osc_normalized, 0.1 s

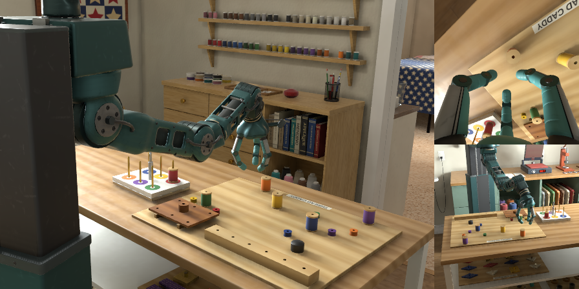R 735 -88 933, 8 -2 -100, -99 -14 -7, 41, tips 0 -29 153, 25 14 152, -25 15 152. Base. Camera -633 -582 1404, 88 39 -27, 42 -91 2

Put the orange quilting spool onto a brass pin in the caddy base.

[0.021, -0.066, -0.024, -0.003, -0.007, -0.049, 0.44, 0.000, 0.000, 0.000, 0.000, 0.000, 0.000, 0.000, 0.000, 0.000, 0.000, 0.000, 0.000]
